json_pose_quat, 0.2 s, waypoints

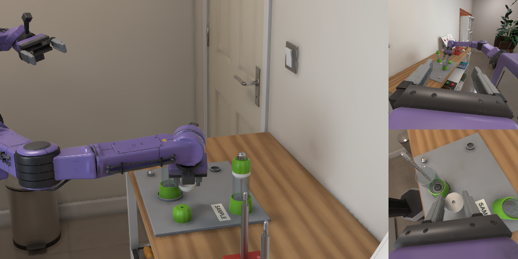R 515 -478 964, 31 58 -75, 88 -47 0, 44. L 338 58 1221, 13 -99 -7, -97 -12 -21, 94. Camera -171 -1675 1630, 48 80 -35, 86 -51 -1
{"right": {"position": [0.515, -0.478, 0.964], "rotation": [0.182, -0.802, -0.480, -0.305], "gripper": 0.044}, "left": {"position": [0.338, 0.058, 1.221], "rotation": [0.393, 0.497, -0.537, 0.557], "gripper": 0.094}}

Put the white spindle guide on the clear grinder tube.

{"right": {"position": [0.516, -0.479, 1.023], "rotation": [0.145, -0.853, -0.382, -0.324], "gripper": 0.034}, "left": {"rotation": [0.392, 0.497, -0.537, 0.558]}}
